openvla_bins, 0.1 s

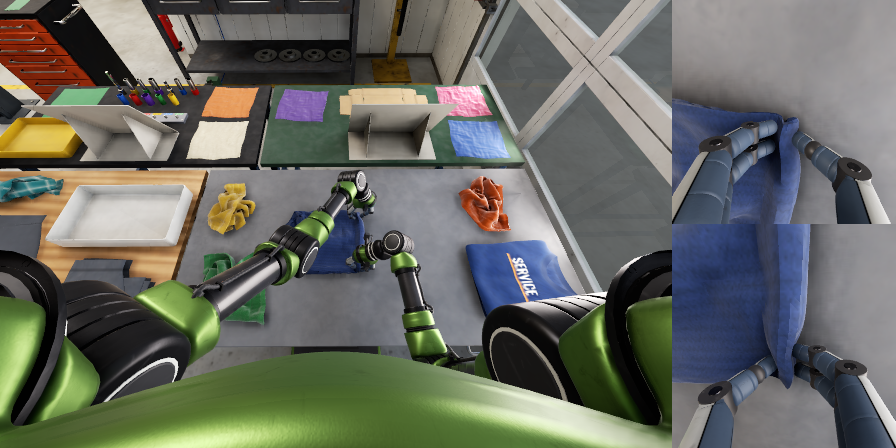R 84 159 890, -14 47 87, 99 9 12, 14, tips 0 -15 146, 12 16 147, -12 16 147. L 92 -37 994, -14 46 88, 99 3 14, 16, tips 0 17 146, 12 -16 146, -12 -16 146. Base. Head 0 62. Camera 1683, 0 -47 -88

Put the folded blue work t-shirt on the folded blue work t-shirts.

127 128 128 128 128 128 0 128 129 128 128 128 128 128 127 128 127 128 128 128 128 128 0 128 129 128 128 129 128 128 129 128 128 128 128 128 128
